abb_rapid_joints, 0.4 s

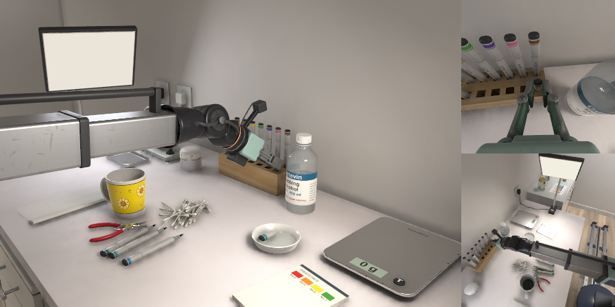R joints -4 85 124 157 -14 -31 -165, 974 41 85, 82 -6 -56, -6 -100 2, 14. Torso joints 535. Camera 280 -613 422, 62 72 -32, 76 -65 -1
MoveAbsJ [-4.2,85.2,124.1,157.0,-13.5,-30.6,-164.7], vmax, fine, tool0;
g_MoveTo 13.8;
Set_torso [535.2];

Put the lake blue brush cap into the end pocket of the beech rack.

MoveAbsJ [-4.2,84.6,124.5,157.3,-13.8,-29.9,-164.3], vmax, fine, tool0;
g_MoveTo 28.8;
